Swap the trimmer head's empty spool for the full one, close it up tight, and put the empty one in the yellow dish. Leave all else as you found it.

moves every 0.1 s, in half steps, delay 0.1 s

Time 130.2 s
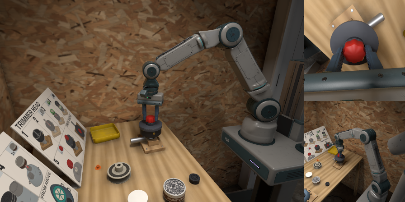C520 R498591439499600500406499533044e579499450

R500496500503620499500
R500496500502610501500
R500496500502588501500
R500496500502560501500
hold
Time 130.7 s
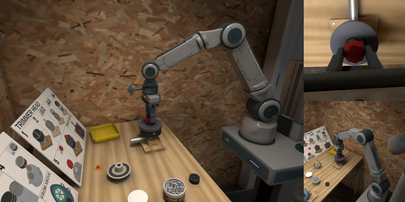C520 R498591439500600500468500595043e579499444

R502496501500514500500
R502496501500510500500
hold
R502496501500510500523
hold
hold
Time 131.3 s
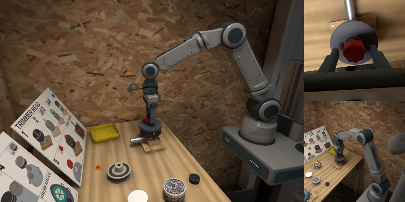C520 R498591439500600501475499597066e579499443

hold
R500502500
hold
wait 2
R500488500
R500472500500496500500
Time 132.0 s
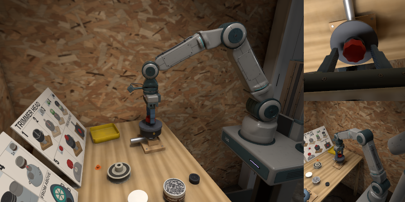C520 R498591439500600501477499597066e579499443

R496460492503482499500
R496460483505464498497
R490478469508438495500
R486498456514414492500
R483510453516402491500e473520488
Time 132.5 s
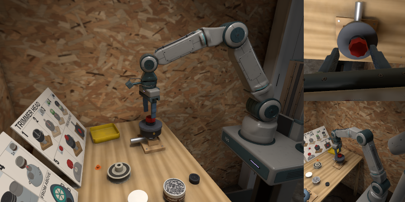C520 R497583435501600506445496583063e579498442

R483514453514400490500
R483514455514402492500
R482516452515402495497
R478516449516400497500
R478514449515400501500
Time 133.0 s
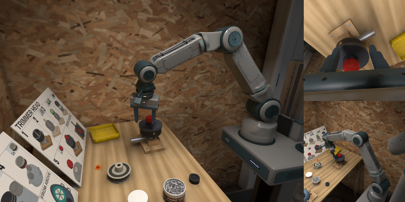C520 R492587422495598521400494505060e574503437

R478514449514400503500
R477514447512400507497e504496501
R475514446511400511500e505494508
R475514446510402512500e506494513
R477516442508402514500
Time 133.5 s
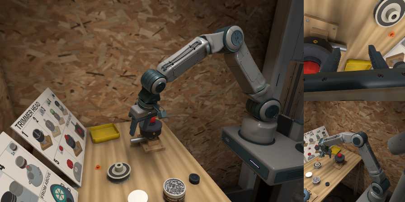C520 R485591408470594518437494423057e574503436

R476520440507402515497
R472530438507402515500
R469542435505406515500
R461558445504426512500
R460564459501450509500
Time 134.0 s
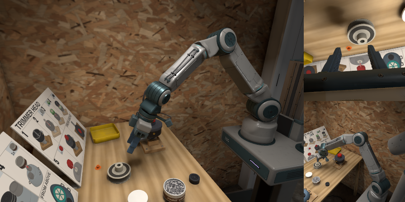C520 R478599391454588489520498402054e570505441

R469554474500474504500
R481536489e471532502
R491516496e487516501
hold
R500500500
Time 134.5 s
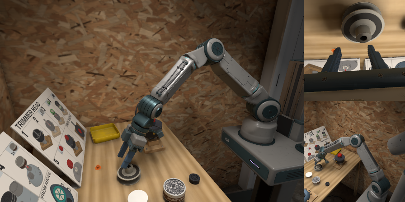C520 R471609386454587482536500407054e560515443

hold
hold
R504492501
R511486500500498500500
R529486498
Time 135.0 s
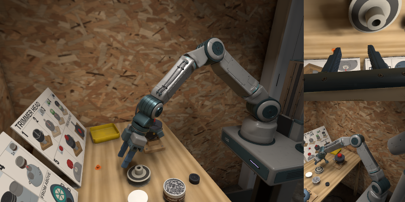C520 R472609386454587482536500407054e560515443

R547490494500496500500
R559498492500494500500
R556506493
R534514494500496500500
R514514492
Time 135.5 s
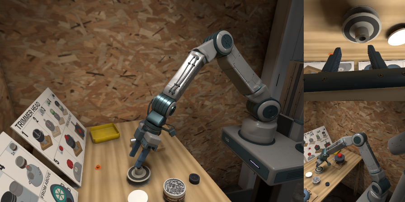C520 R484608385454587481539500408054e567508442

R501510496
R500504500
hold
hold
R507502498
R515506495
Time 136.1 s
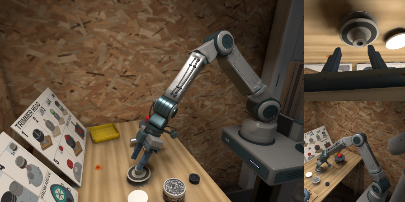C520 R485609384454587480540500408054e568508441

R516516491
R511526489
R501526492
R496520494
hold
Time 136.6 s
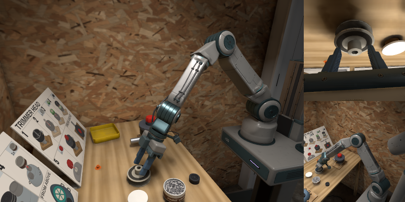C520 R488614382454587480540500408054e568508437

R498502499
hold
R500500500500500500460
R500500500500500500460
R500500500500500500461
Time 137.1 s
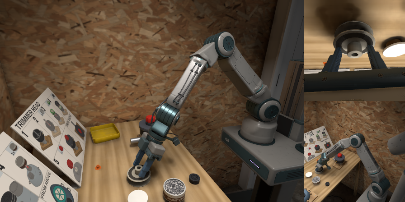C520 R487615382454587480540500408039e567509436

hold
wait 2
R500488500
R499474502
R492450510500502500500
R483436523500504500500
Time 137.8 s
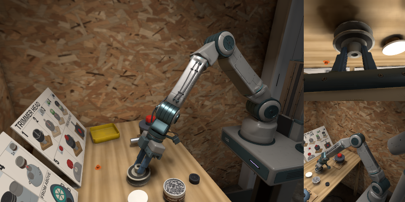C520 R487613382454587480540500408028e568508437

R467438548500508500500
R451450569500512500500e498498551
R442466581500514500500e489508551
R440478586500516500500
R440486586500516500500
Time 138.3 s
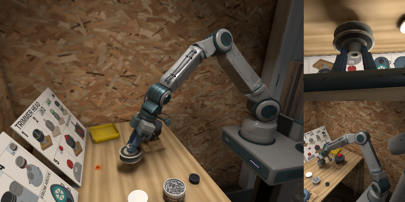C520 R477599396453587484532500405028e569506449

R439490588500516500500
R437494589500514500500
R438496590500514500500
R438498590500516500500
R438500590500516500500
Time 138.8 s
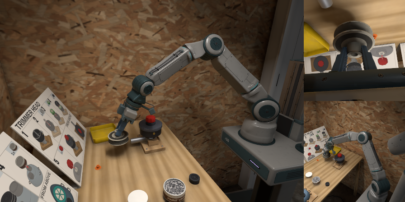C520 R461596419452587491519500402028e564512458

R437502588499516502500
R437502588501516503500e470542527
R440504586502516501500
R440508586500516500500
R444512580500514500500
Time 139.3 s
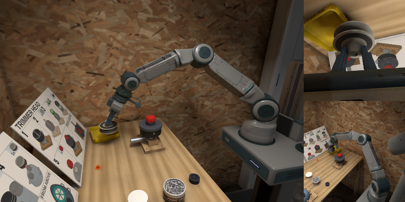C520 R445597443451587498504500400028e556523465

R452518570501512503500
R470520544501508503500
R486520520
R495510507
hold
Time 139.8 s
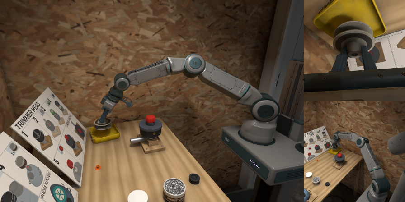C520 R435601458450587503495500400028e549534468

R500500500
hold
R501502498
R503508499
R502516501
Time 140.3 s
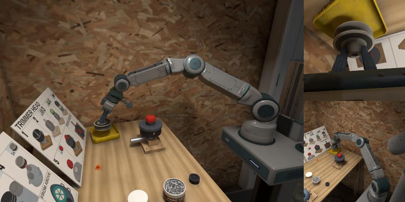C520 R434602458450587503495500400028e549534468

R502534501
R502546501
R502544501
R500532500
R500522500
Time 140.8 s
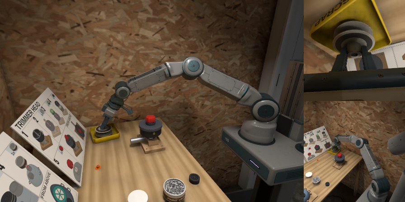C520 R435612459450587503495500400028e548537468

R500516500
hold
R502504501500500500526
hold
R500504500501500498500
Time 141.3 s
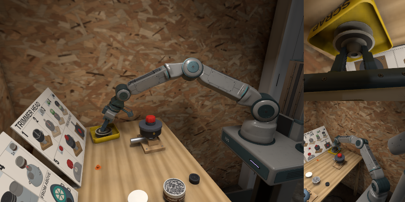C520 R435614458450587502495500400046e547538468

hold
hold
hold
R506486500
R515472499
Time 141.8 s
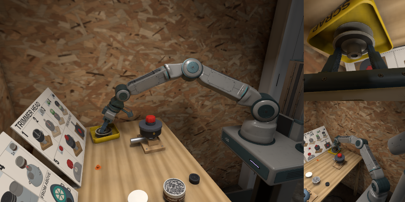C520 R435614458451587502495500400054e547538468

R528448500
R539430500e537440514
R546416498
R546414496
R544414495
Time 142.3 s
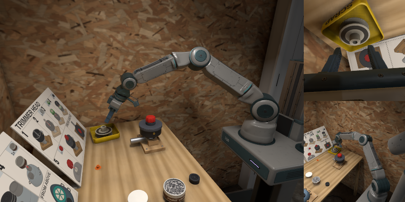C520 R444598458450587503495500400054e555525470

R541422498
R530442499
R520464499
R507484498
hold
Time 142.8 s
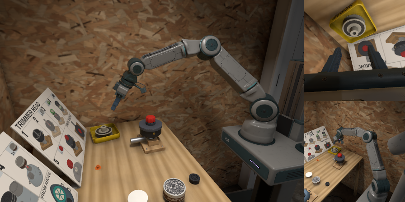C520 R452582458450587503495500400054e566513470

R500500500
hold
hold
hold
hold
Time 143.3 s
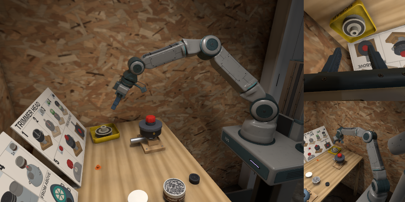C520 R452582458450587502495500400054e566512470

hold
hold
hold
hold
hold
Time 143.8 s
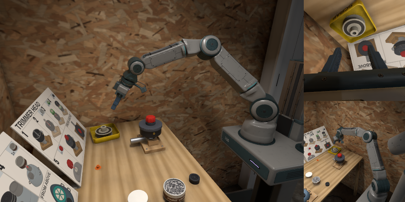C520 R452582458450587503495500400054e566512470

done
